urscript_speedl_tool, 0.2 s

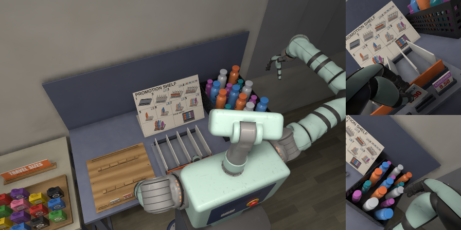R 477 846 914, 2 97 -25, -28 24 93, 81, tips 13 -10 103, 18 89 104, 3 90 105. L 131 1267 642, 15 98 13, 38 7 -92, 0, tips 13 -32 105, 21 -43 106, 6 -44 106. Base. Camera 1348, -1 79 62, 100 1 0

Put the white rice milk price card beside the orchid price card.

speedl(in_tool([0.000, 0.000, 0.000, 0.00, 0.00, 0.00]), a=5) # right
rq_move(0) # right
set_thumb([0.000, 0.000, 0.000]) # right
set_index([0.000, 0.000, 0.000]) # right
set_middle([0.000, 0.000, 0.000]) # right
speedl(in_tool([0.021, 0.000, 0.056, 0.04, 0.00, -0.01]), a=5) # left
rq_move(255) # left
set_thumb([0.000, 0.000, 0.000]) # left
set_index([0.000, 0.000, 0.000]) # left
set_middle([0.000, 0.000, 0.000]) # left
set_base([0.000, 0.000, 0.00])
